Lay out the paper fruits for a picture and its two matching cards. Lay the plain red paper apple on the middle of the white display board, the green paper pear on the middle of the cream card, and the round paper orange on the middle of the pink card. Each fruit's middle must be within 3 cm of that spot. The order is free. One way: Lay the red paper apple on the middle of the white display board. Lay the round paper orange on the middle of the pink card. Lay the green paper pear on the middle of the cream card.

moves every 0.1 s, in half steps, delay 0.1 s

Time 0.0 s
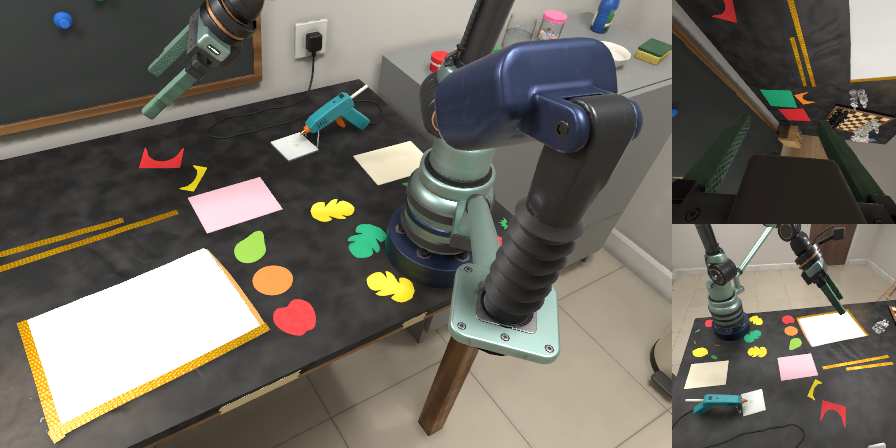C544 R442600415430571503512516402080

hold
R508510486511486496500
R519526465529462491500
R531540446544440487500
R540550436552426485500
R545554432554418484500
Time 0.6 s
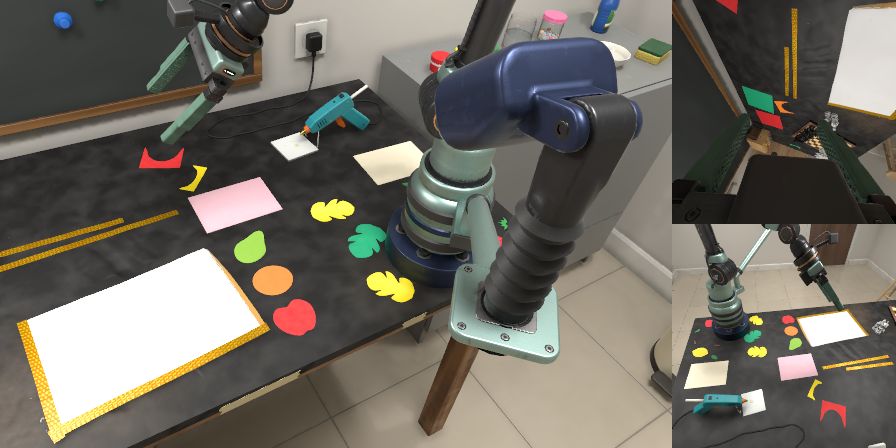C544 R447606407435576498543535417080

R547554433553416486500
R548554435551414487500
R549554438550412490500
R553554441548410490500
R553554443544410492460
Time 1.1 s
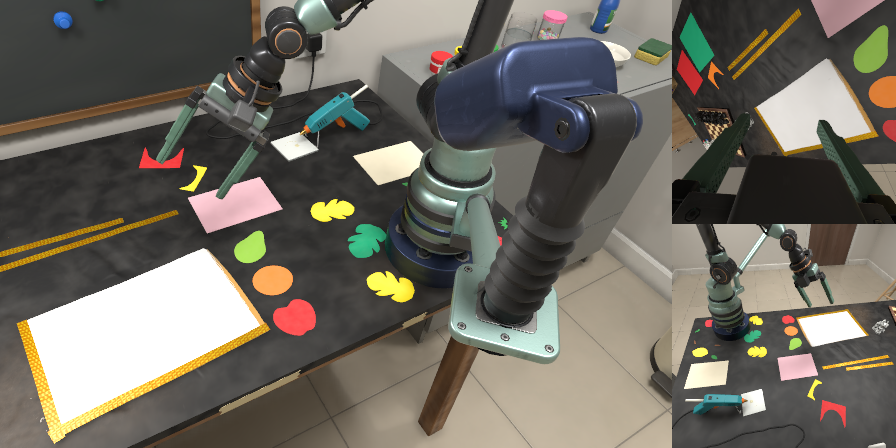C544 R461622390451586489587550504080

R555552447542408493460
R556554451540406493460
R558554455538406494460
R557552459536406495480
R558552461535406495500
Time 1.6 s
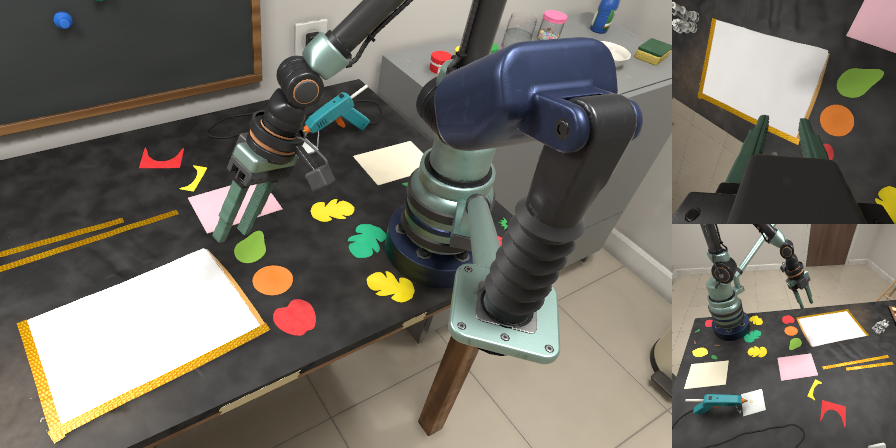C544 R476636378467594487549529582024

R559552463530404495500
R558552467528404496500
R560552473528402494500
R557548476524408495500
R550542479519420495500
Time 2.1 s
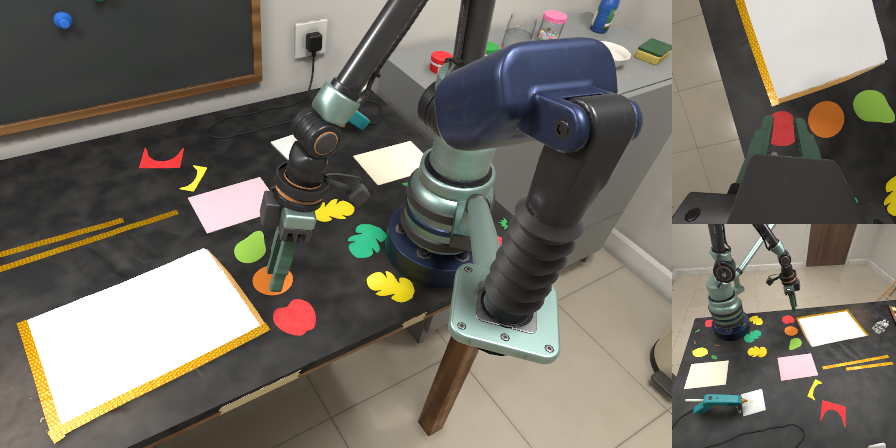C544 R491650371483598490466504594024

R536528486513444495500
R514512492506476498500
R503502497
hold
hold
R503516501
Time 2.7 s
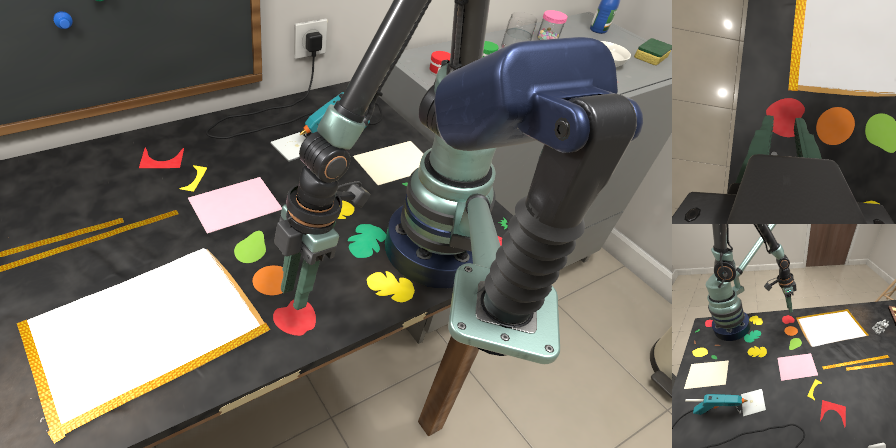C544 R495654370487599491444500583024

R503540503
R505554507501502497500
R505556507
R501546504501500497500
R500532500
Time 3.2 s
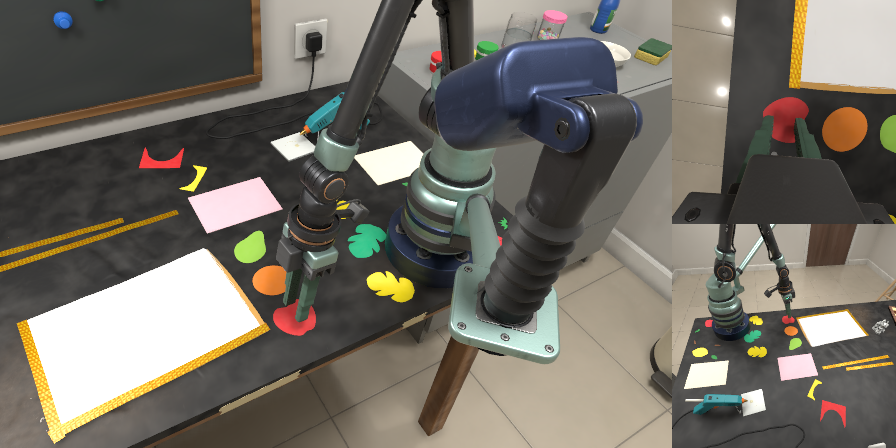C544 R496664371488599492444500583024

R498518501500500500500
R500512500500500500476
hold
R500506500
hold
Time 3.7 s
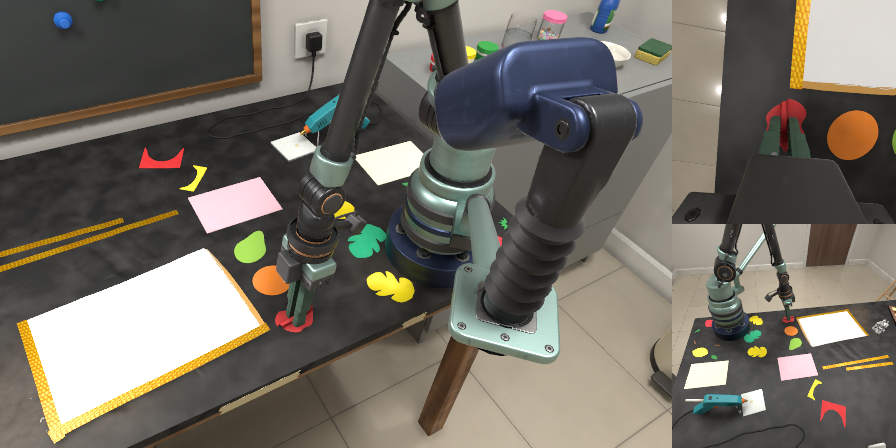C544 R496668371489599493444500583002

hold
R501496502
R501480502
R494460500500502500500
R482446498500504500500
R482456498
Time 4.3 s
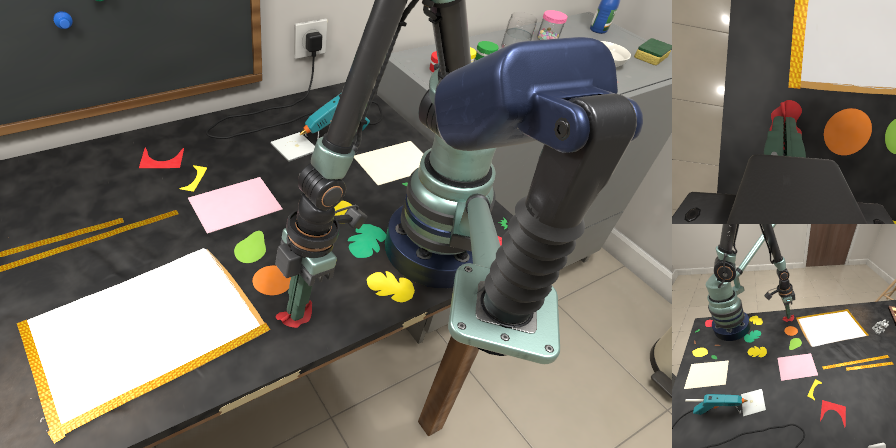C544 R495662371489599493445500583002

R491480499500502500500
hold
hold
R496498500
R471496492496502506500
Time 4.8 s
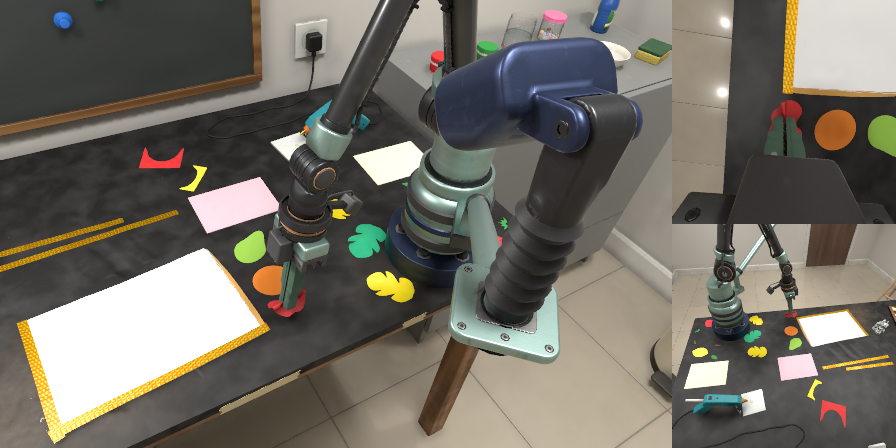C544 R493658370489599493446500584002

R440492484492506512500
R418490482491510516500
R403492481490510519500
R398494485489510521500
R397498488489510521500
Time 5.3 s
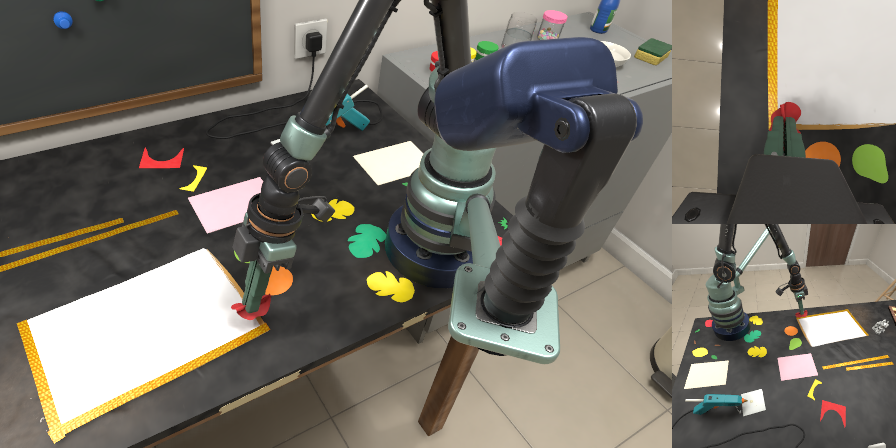C544 R474656366476596487452500588002

R396500492489512521500
R396504497491512521500
R396510501491510521500
R403518503493510520500
R429530506493508515500
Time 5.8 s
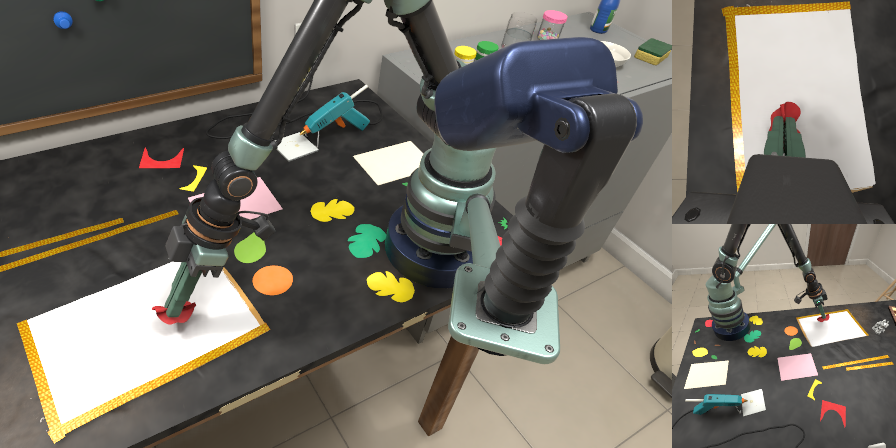C544 R447658364457589482461500592002

R459538505497504510500
R482538503
R496528501
R501516502
R503510501500500500528
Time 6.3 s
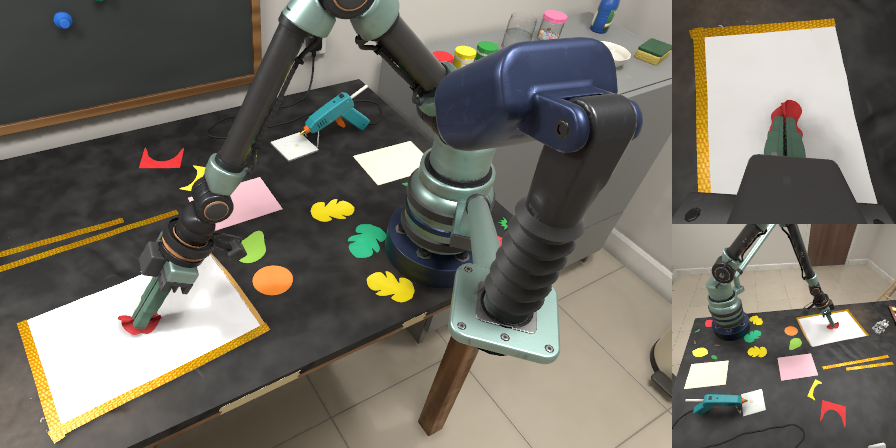C544 R439666364452585481463500593002

R503508501
hold
hold
R502506499
hold
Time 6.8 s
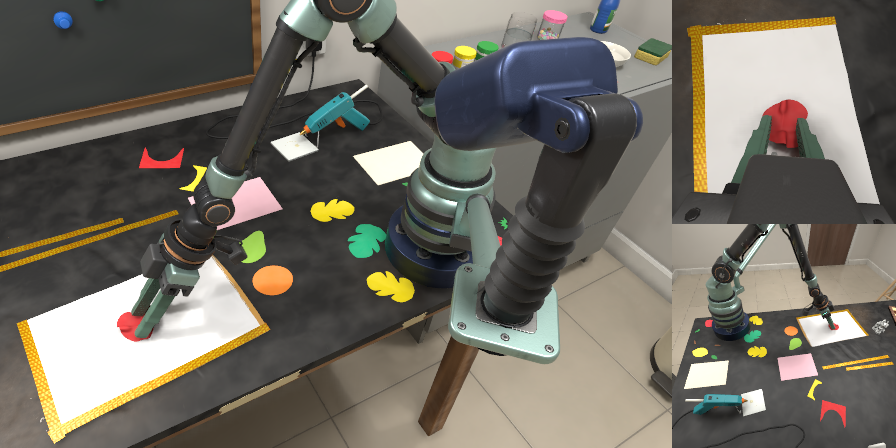C544 R439667365451585481463500593029

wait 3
R504486500
R508466505501502497494
R529452519502502493500
R557454536506504487500
R578464547506504483500
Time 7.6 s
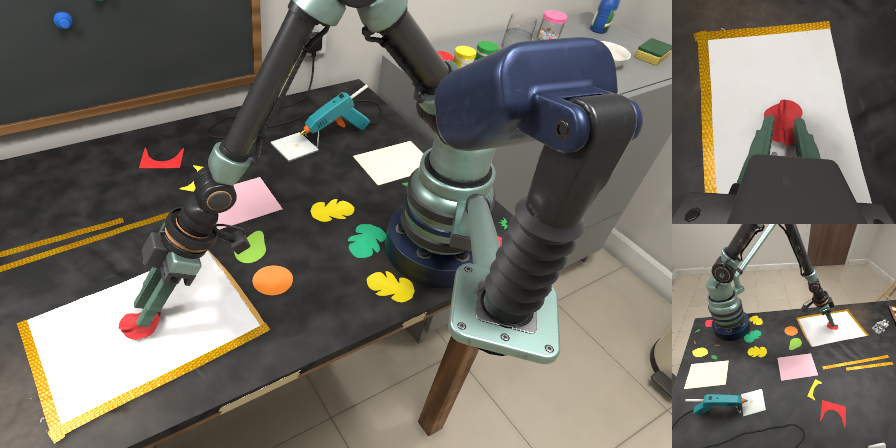C544 R443659367454587482464500593023

R587476555507506480500
R594486556509506477500
R596492555509506477500
R597496553509506477500
R598500550509506477500
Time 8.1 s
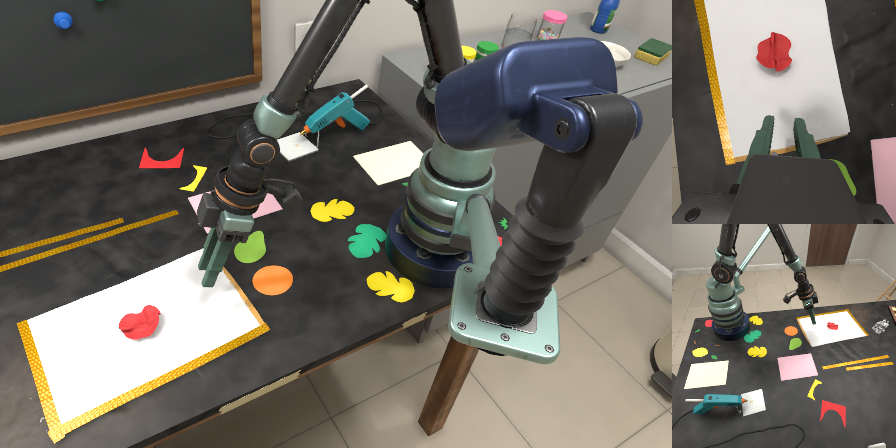C544 R465654380468594489468500595023

R589502543507504478500
R574504536506504483500
R545504522504502488500
hold
hold
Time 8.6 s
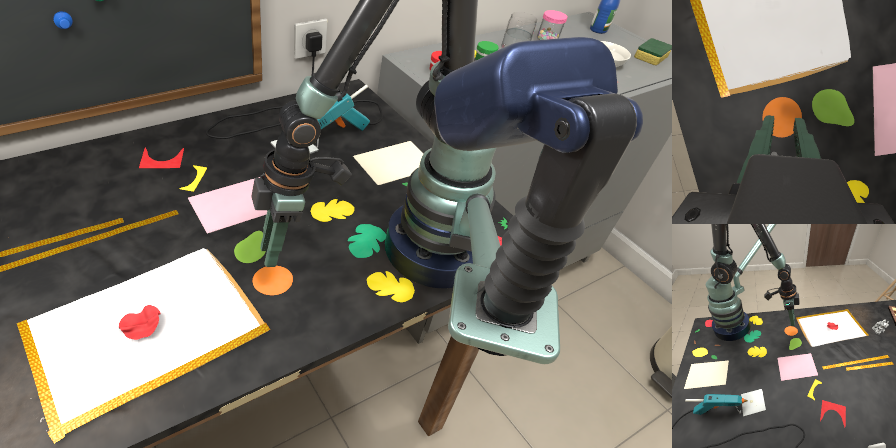C544 R485654390484599495472500596023

hold
R500524500
R501548497
R501556497
R501548497
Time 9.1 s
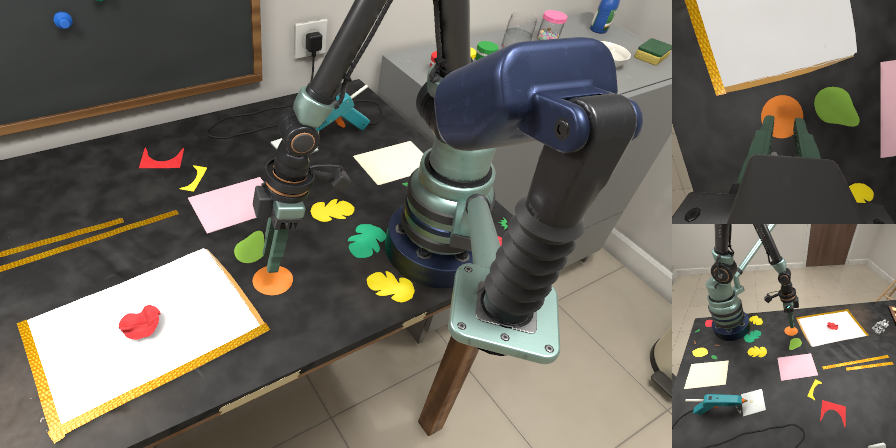C544 R485661390485599495472500596023

R501536497
R499526498
R500516500
R500508500500498500477
hold
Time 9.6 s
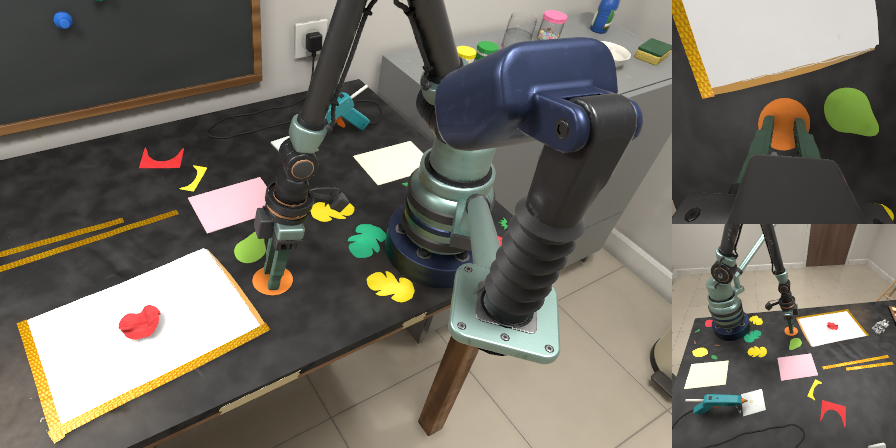C544 R486668390485599495472500596023

hold
hold
R503504501
R503490501
R501472502500502500500
R495454510500506500500
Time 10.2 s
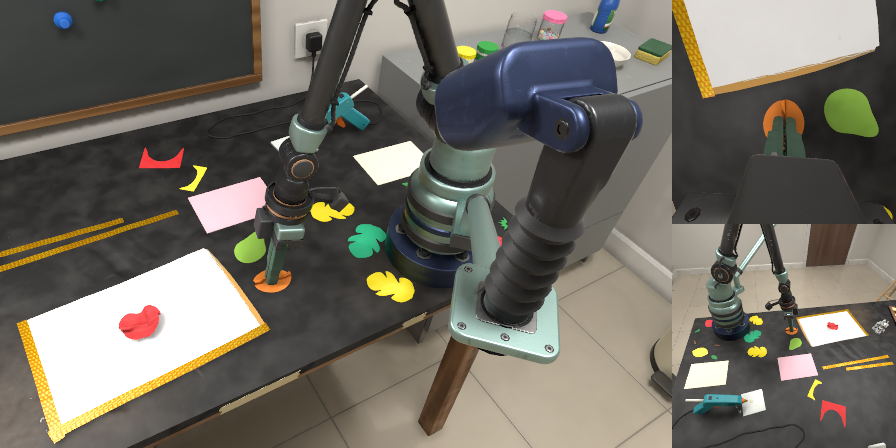C544 R485666389485599495471500596001

R493448520500508500500
R493464515
R496488506500502500500
hold
hold
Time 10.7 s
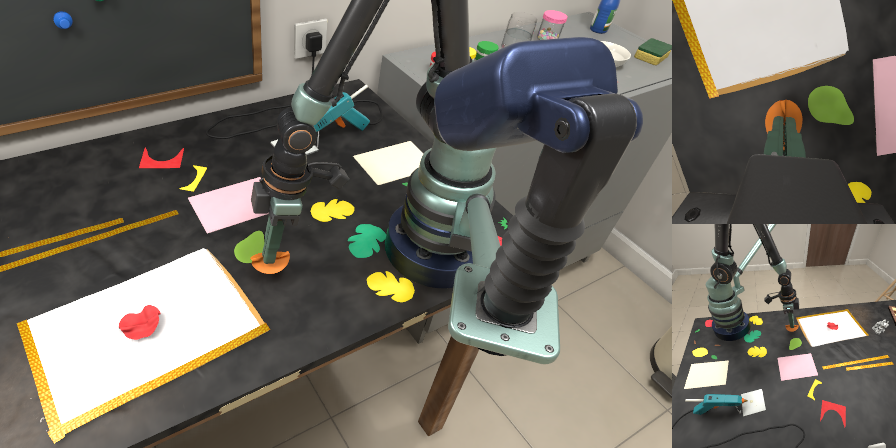C544 R484658392484599496475500597001

R481496524498510507500
R462490551497522514500
R450490570498528518500
R447494585499530520500
R449498596500534522500
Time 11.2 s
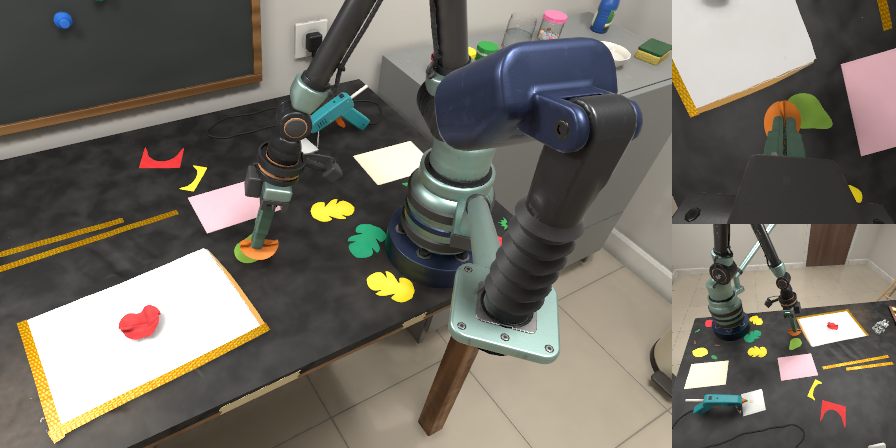C544 R476657403474597497491500600001

R454502605500534522500
R461508611502534521500
R470516612503532520500
R481530595505526518500
R489542573504520511500
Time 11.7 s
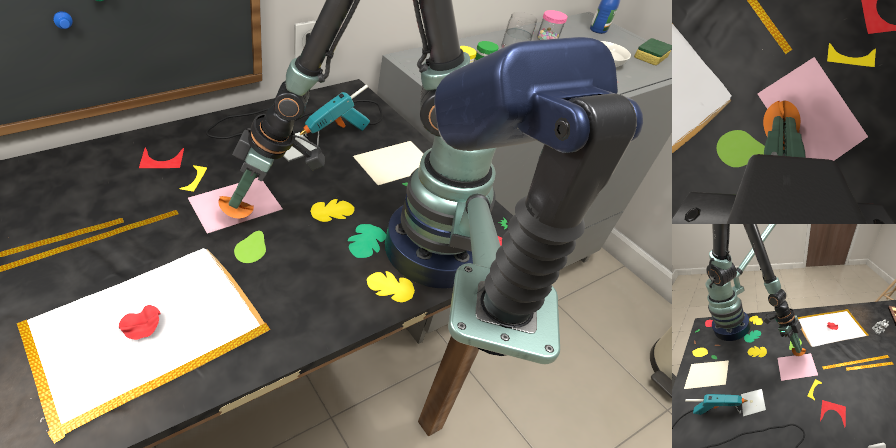C544 R466658426459591507518500598001

R497542542502510506500
R501534519
R501522508
R501512504500500500529
R503508501
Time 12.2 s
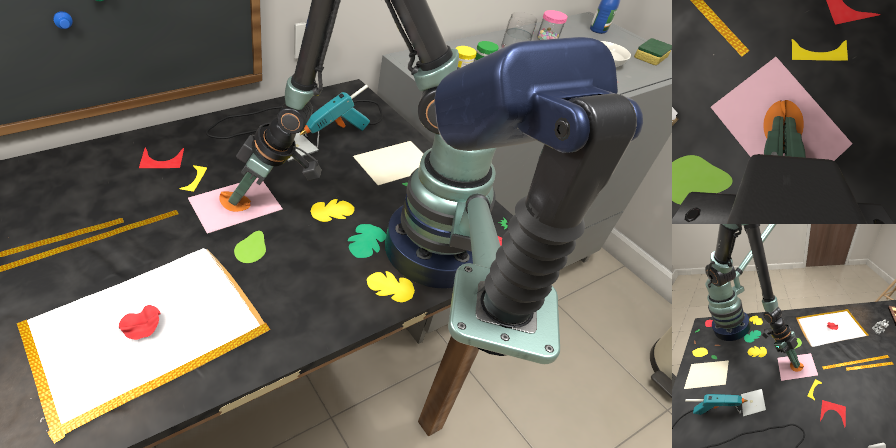C544 R464667436454588513527500596001

hold
R503510501
hold
R504508499499500498500
hold
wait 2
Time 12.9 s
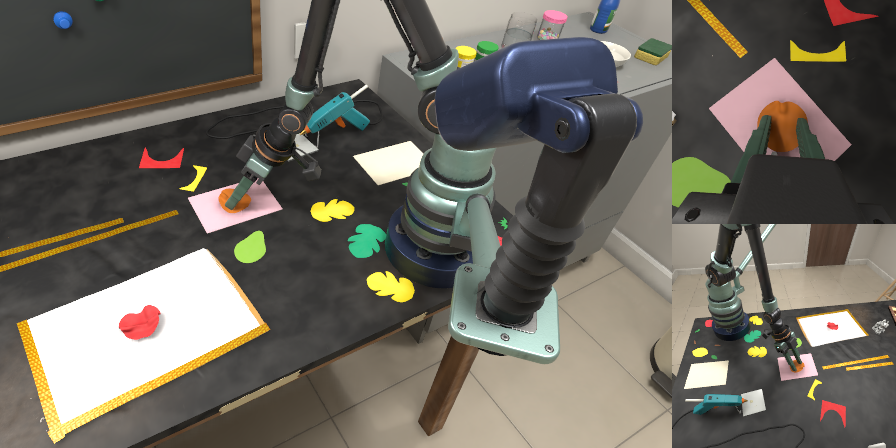C544 R464667436454588513527500596030

hold
R503488497
R505466490499498496493
R508450460498488494500
R518448429498478488494
R526464406497472482500
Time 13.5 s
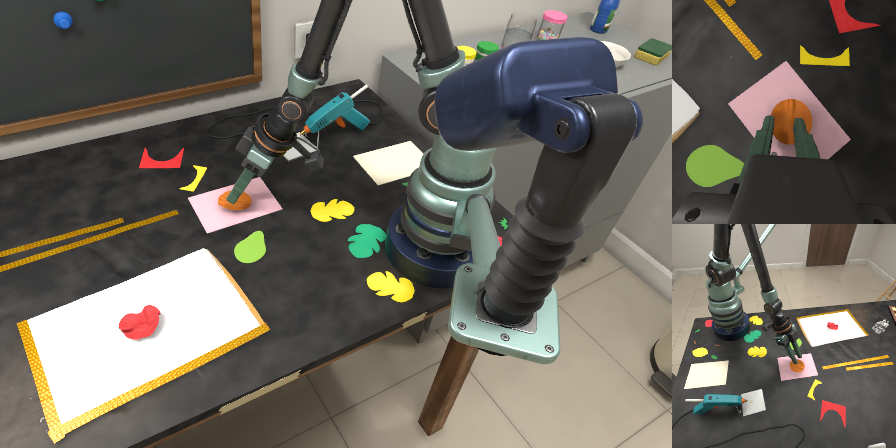C544 R466658428457590509519500598023

R532484398497470480500
R536500405497472482500
R534506421498476484500
R522506451498484490500
hold
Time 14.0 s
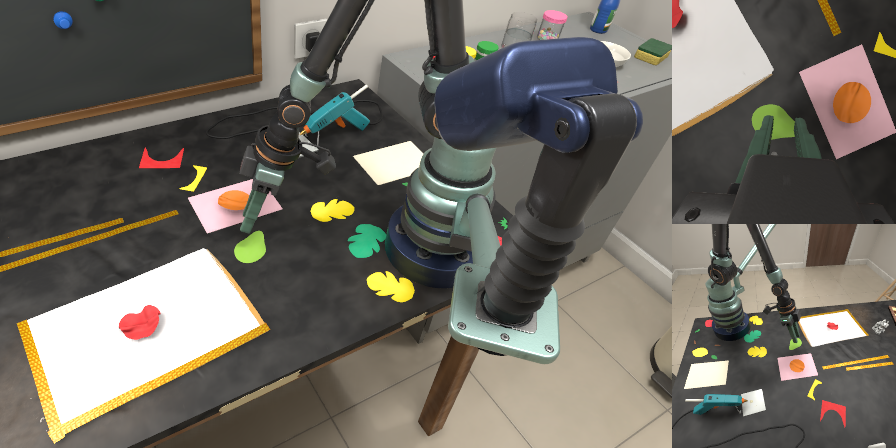C544 R474657409470595499497500600024

hold
R500500496
R501500497500500500500
hold
R499512498
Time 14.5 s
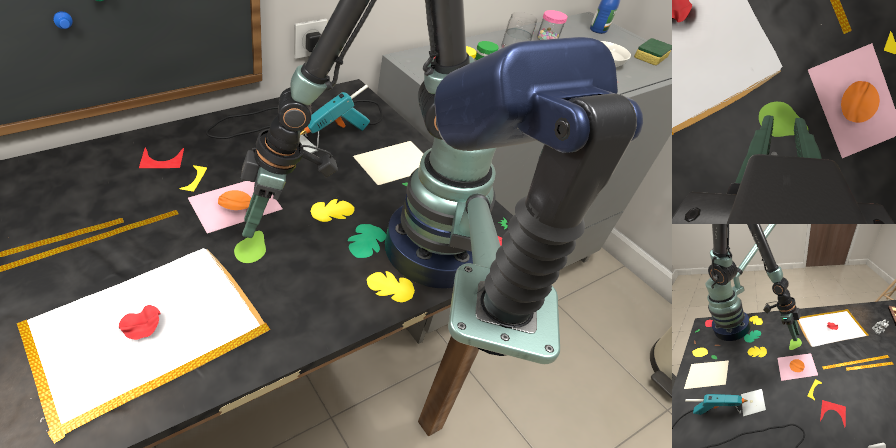C544 R475657408471596499496500600024

R500530494500498500500
R501542491
R500540494500498500500
R499532496
R499524498
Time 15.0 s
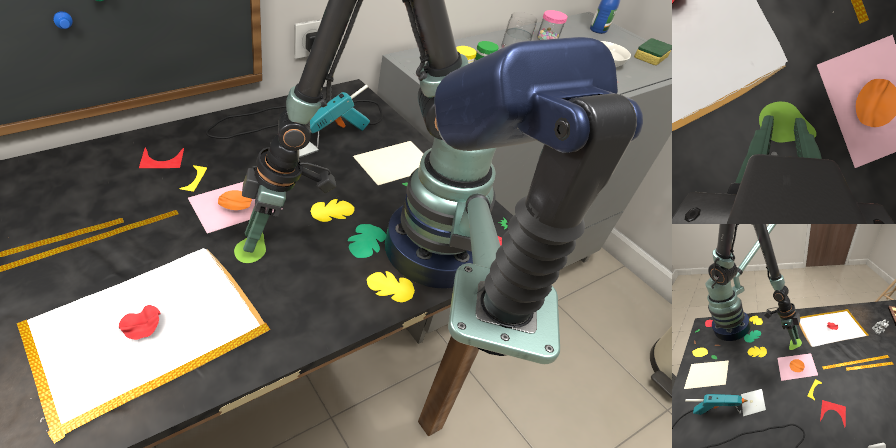C544 R475666406471596498495500600024

R500518500
R500512500
R502508499500500500490
R502506499500500500490
R503506501499500498490
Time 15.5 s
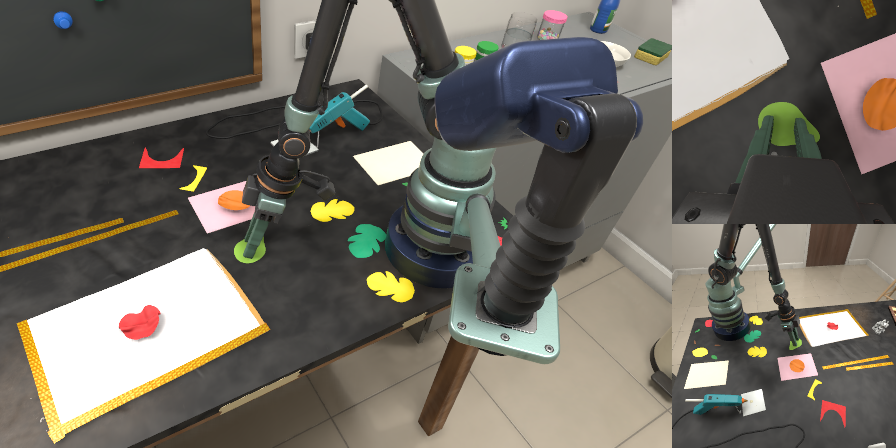C544 R475668406470595498495500600017

R503506501499500498491
R503498501499500498493
R503482501
R504462505499502498495
R511448513500504496500
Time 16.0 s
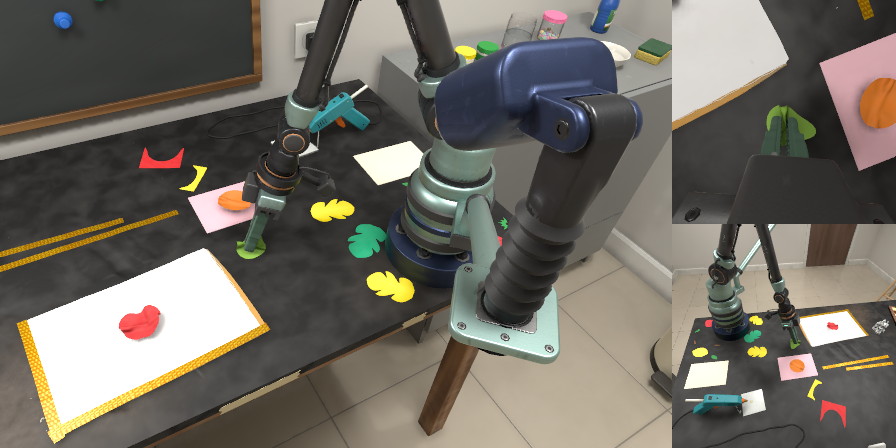C544 R475664407471596499496500600002

R514454514500504496500
hold
hold
R500500500499500498500
hold
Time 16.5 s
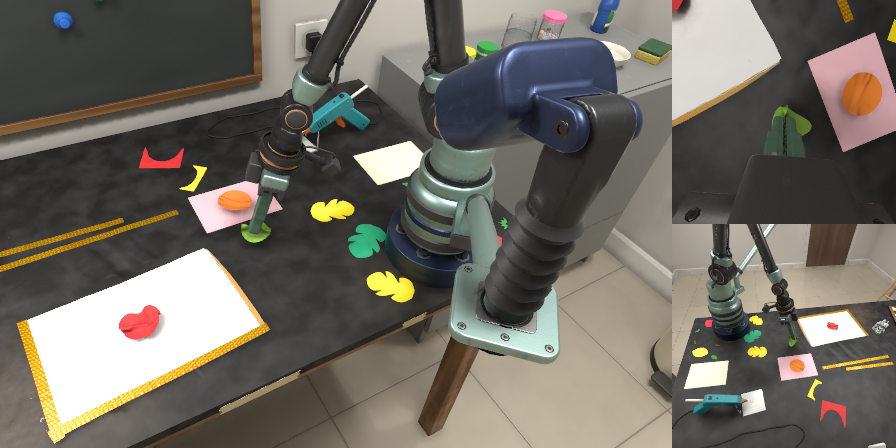C544 R477658408474596499497500600002

R500500500500500500500
R500500500
R502498516499506498500
R506496545500516496500
R512496570500526496500
R519496589500532496500
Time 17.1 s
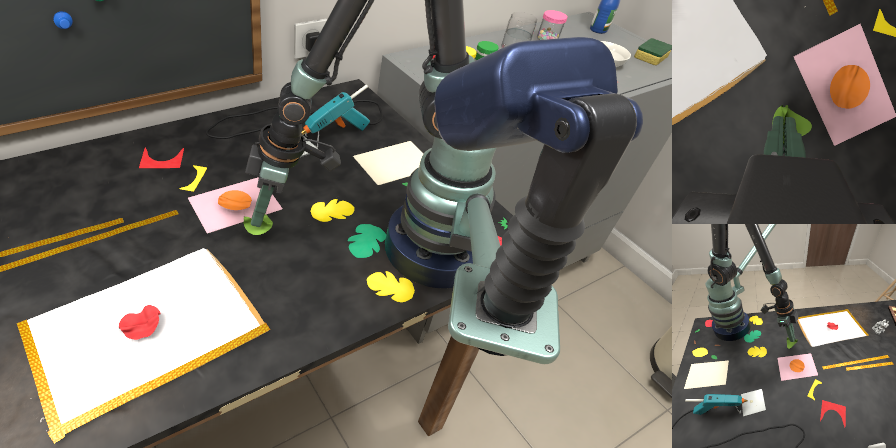C544 R478657416476597502508500600002

R529498598500536494500
R536498600500538494500
R542498599500538494500
R547498595498538494500
R554500591498538494500
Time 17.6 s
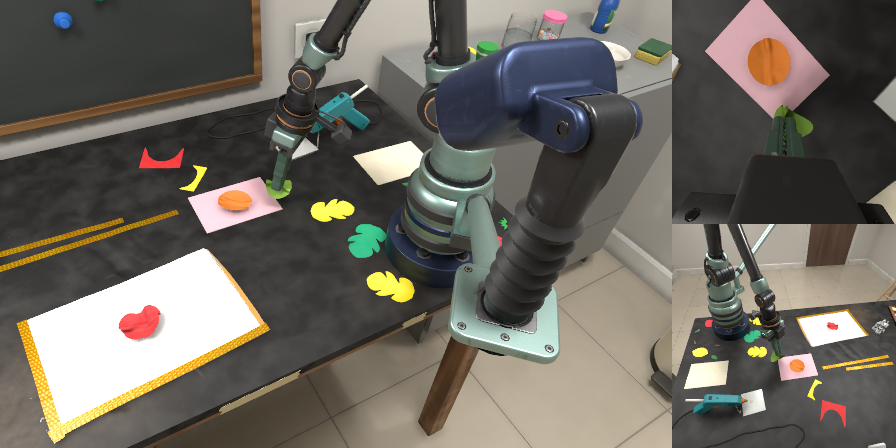C544 R487657440483598507541500591002

R559500587498538494500
R566500582498536494500
R570502576498538494500
R576502570496538495500
R580504564496538495500
